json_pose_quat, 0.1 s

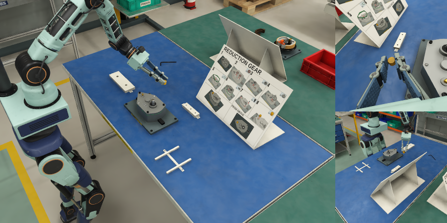R 575 -82 114, 44 -70 -56, -84 -54 2, 19. Base. Camera -128 -1152 1057, 42 61 -67, 82 -57 -1
{"arm": {"position": [0.575, -0.082, 0.114], "rotation": [0.231, 0.776, -0.423, 0.407], "gripper": 0.019}, "base": [0.000, 0.000, 0.000]}

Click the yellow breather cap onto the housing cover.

{"arm": {"position": [0.513, -0.082, 0.121], "rotation": [0.254, 0.756, -0.457, 0.394], "gripper": 0.000}, "base": [0.000, 0.000, -0.001]}
